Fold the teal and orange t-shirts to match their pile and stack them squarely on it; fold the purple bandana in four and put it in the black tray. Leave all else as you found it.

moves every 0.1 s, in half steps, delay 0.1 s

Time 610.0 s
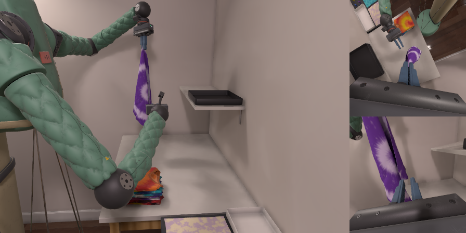C516 R472584587484504599599500516016e452606412 L456511607504596473418519554002e356508682

R496494496
R494494496498502500500
R492494497496502498500
R490492497494502498500
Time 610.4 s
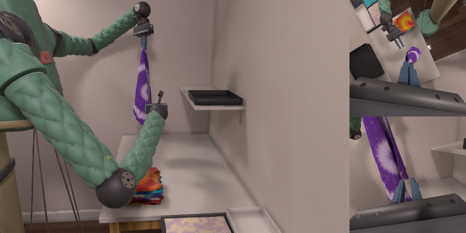C516 R471584587485506599599500515016e454605411 L456511607504596473418519554002e356508682

R490494499494504500500
R492494499494504500500
R492494499496502498500
R492494499496502498500
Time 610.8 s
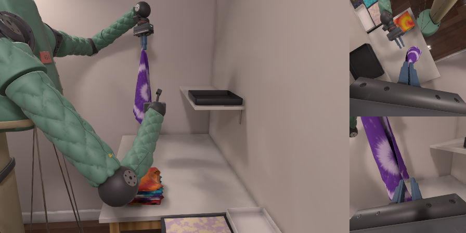C516 R470583587487510599599500513016e455604411 L456511607504596473418519554002e356508682

R492494499494502498500
R492494499494504500500
R492496501496504500500
R492498501496502498500
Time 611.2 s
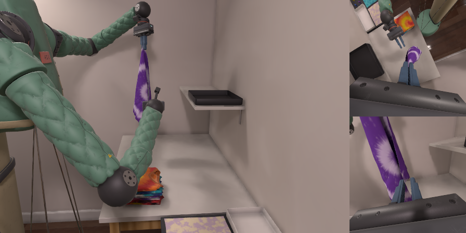C516 R469583588489514598599501511016e454605412 L456511607504596473418519554002e356508682

R492496501494502498500
R492496501494502500500
R492496503496502500500
R494498502496504498500
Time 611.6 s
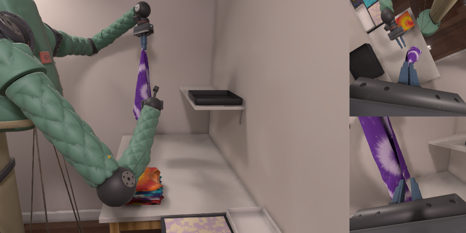C516 R468583589491518598600501509016e453606414 L456511607504596473418519554002e356508682

R496498502496504498500
R496496500494502498500
R494496502494502500500
R494498502496504500500
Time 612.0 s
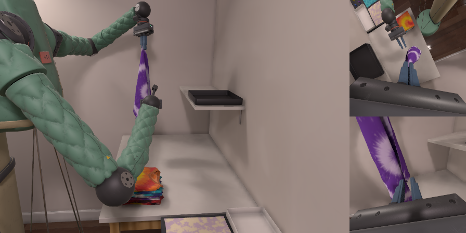C516 R467583590493522597600500507016e451607417 L456511607504596473418519554002e356508682

R494498504496504498500
R496496504494502498500
R496498502494502500500
R496498502496502500500
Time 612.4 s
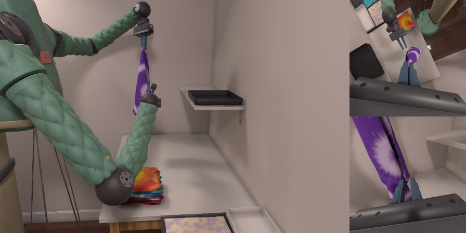C516 R467583591495526596600500505016e450608419 L456511607504596473418519554002e356508682

R496498504496502498500
R496498504496504498500
R494498506496502500500
R495498508
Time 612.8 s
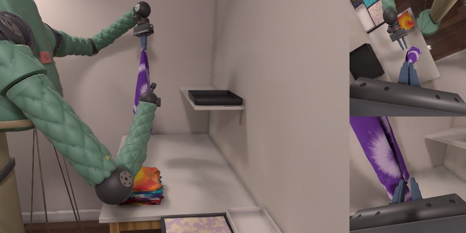C516 R466583593497529596600500503016e449609422 L456511607504596473418519554002e356509682

R497500510
R497504512
R497502514
R497502514
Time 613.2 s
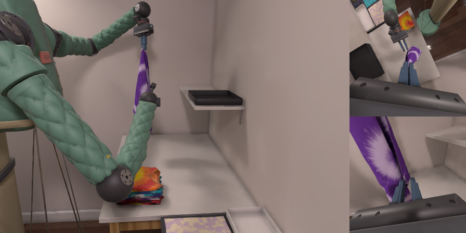C516 R466584596497529596600500503016e449609425 L456511607504596473418519554002e356509682

R495500512
R497502512e508494519
R499502512e510492519
R501502512e508494521
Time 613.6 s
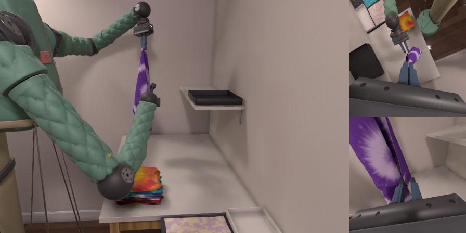C516 R466585599497529596600500503016e449609428 L456511607504596473418519554002e356508682

R501500510e506496520
R499498508e505496518
R498498504e507494515
R500500502e507494513
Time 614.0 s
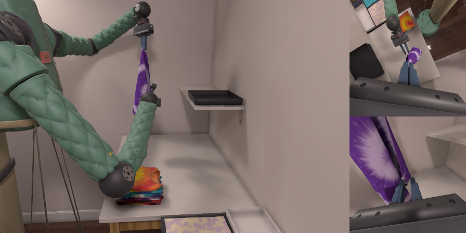C516 R466586602497529596600500503016e449609430 L456511607504596473418519554002e356508682

R500498500e507496512
Re505496510 Le500498500
hold
hold
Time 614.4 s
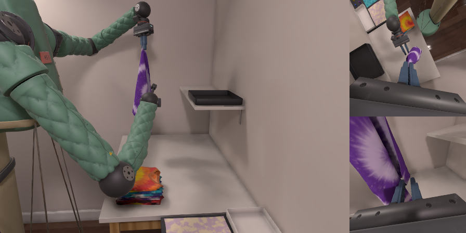C516 R466586602497529596600500503016e449609430 L456511607504596473418519554002e356508682

hold
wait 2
R498496496500502500504
R498496494
R497496492
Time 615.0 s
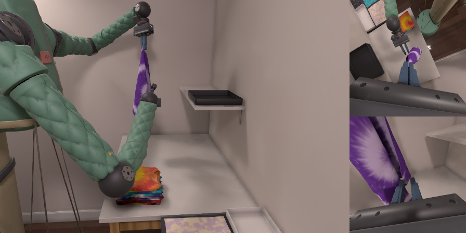C516 R466586602498529596600500502020e449610430 L456511607504596473418519554002e356508682

R497494488
R497494486
R495494486
R493492488
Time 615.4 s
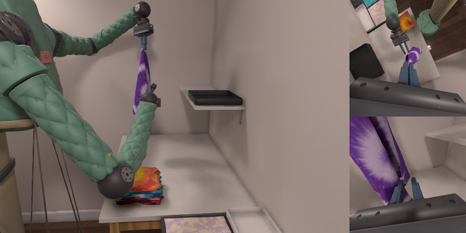C516 R466586600498529596600500502020e449610428 L456511607504596473418519554002e356508682

R493492488
R493494488
R493496490
R495496492
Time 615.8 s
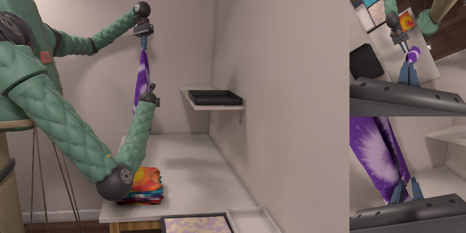C516 R465585598498529596600500502020e448610427 L456511607504596473418519554002e356508682

R495496492
hold
hold
hold
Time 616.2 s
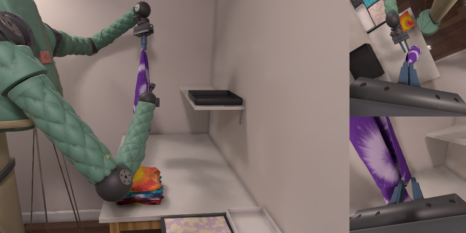C516 R465585597498529596600500502020e448610426 L456511607504596473418519554002e356508682

hold
hold
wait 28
R500496496500498498500
R500494494500496498500
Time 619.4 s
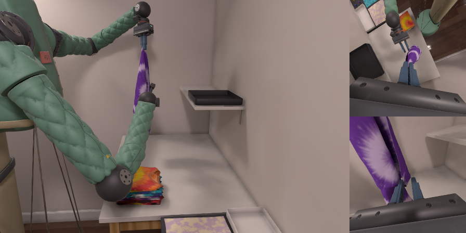C516 R465585597498529596600500503020e449610426 L456511607504596473418519554002e356508682

R501492492502494500500
R501492490502490502500
R501490490502488500500
R501488492502488500500e546462494
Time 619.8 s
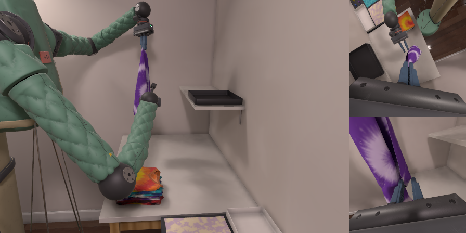C516 R466584596492528596600500508020e454605423 L456511607504596473418519554002e356508682

R500488494502488500500e544462499
R498486496502486500500e538464503
R498484498500486500500
R498484498500486500500
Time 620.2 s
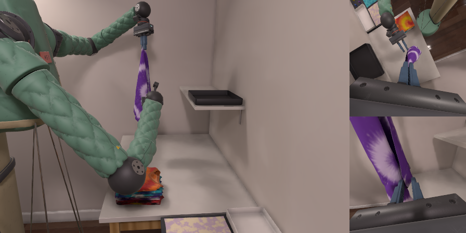C516 R466582595483527595598500518020e462599422 L456511607504596473418519554002e356507682

R498484498502486500500
R498484500502486500500
R498482500500488500500
R496482500500488502500
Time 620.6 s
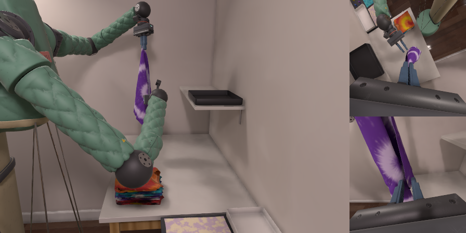C516 R466579596474527593596500528020e466594423 L456511607504596473418519554002e356507682

R496482500502488500500
R496484500502490500500
R496488500500492500500
R496490500
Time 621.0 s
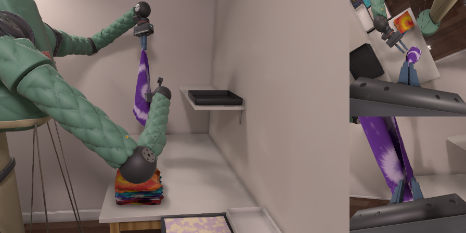C516 R466576596466526590594500535020e468592425 L456511607504596473418519554002e356507682

R496494498500498500500
hold
hold
hold
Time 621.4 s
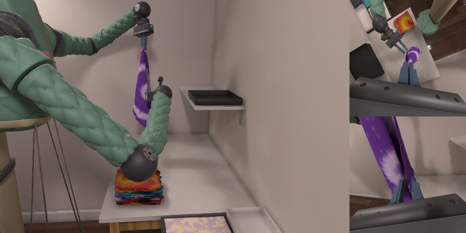C516 R466575597465526590593500537020e468592426 L456511607504596473418519554002e356507682

hold
hold
hold
R498496498
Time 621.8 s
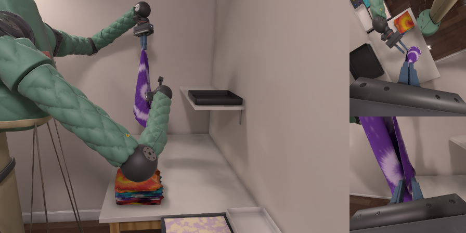C516 R466576597465526590593500537020e468592426 L456511607504596473418519554002e356507682

hold
hold
hold
hold
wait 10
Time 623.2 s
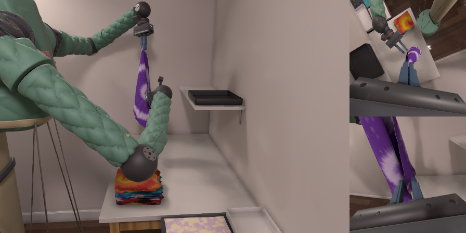C516 R466575597465526590593500537020e468592426 L456511607504596473418519554002e356507682

hold
hold
hold
hold
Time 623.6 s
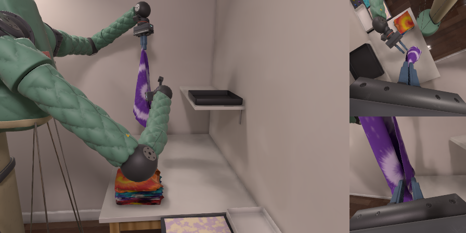C516 R466575597465526590593500537020e468592426 L456511607504596473418519554002e356507682

hold
hold
hold
hold
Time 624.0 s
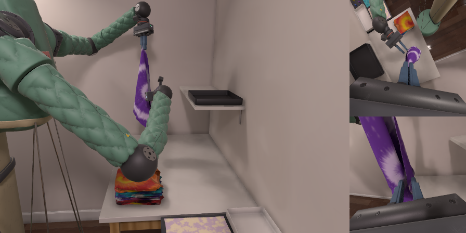C516 R466575597465526590593500537020e468592426 L456511607504596473418519554002e356507682

hold
hold
hold
hold
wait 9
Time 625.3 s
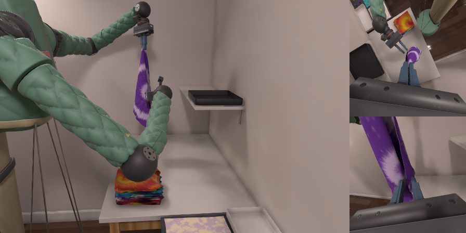C516 R466575597465526590593500537020e468592426 L456511607504596473418519554002e356507682

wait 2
R498498498
R498498500
R496498504
R496498506
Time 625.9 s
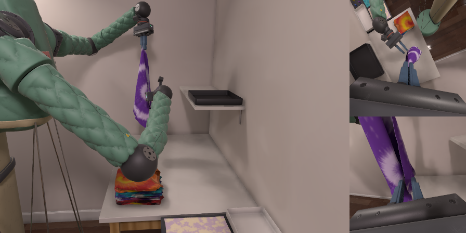C516 R466576598465526590593500537020e468592427 L456511607504596473418519554002e356507682

R496500506
R495500508
R495500510
R497498508
